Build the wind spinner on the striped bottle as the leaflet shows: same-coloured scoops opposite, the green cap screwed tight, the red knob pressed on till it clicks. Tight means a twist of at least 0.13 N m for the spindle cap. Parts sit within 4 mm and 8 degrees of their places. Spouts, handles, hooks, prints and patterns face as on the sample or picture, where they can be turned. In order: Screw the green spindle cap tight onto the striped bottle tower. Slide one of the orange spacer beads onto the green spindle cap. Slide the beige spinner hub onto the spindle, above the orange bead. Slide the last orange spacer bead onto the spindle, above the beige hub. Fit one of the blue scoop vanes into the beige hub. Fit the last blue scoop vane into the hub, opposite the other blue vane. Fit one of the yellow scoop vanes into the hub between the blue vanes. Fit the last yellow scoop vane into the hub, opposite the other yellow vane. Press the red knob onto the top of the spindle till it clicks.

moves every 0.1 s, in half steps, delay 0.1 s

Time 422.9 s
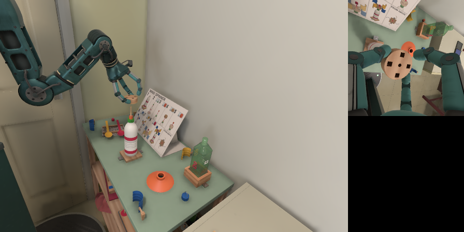C525 R463564425558581499540470413052t500461652i521512649m465520652e390552386

Rt500508498i502501500m511495497
Rt500507498i503502501m510495498
Rt500506498i504502501m509496498
R500500500t500508498i502501500m510495497
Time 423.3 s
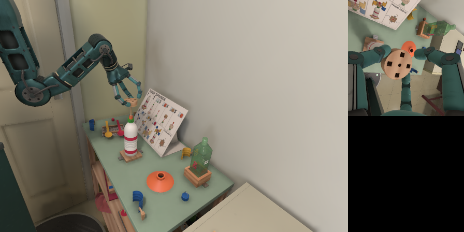C525 R463565425559581498540469414054t500461652i523513650m465520652e389552386

R500502500503500499500t500511498i497498499m513493497
R500506500t500514497i493496497m517491495
R500508500t500515496i492495497m518490494
R500508500t500513496i496498498m517491495
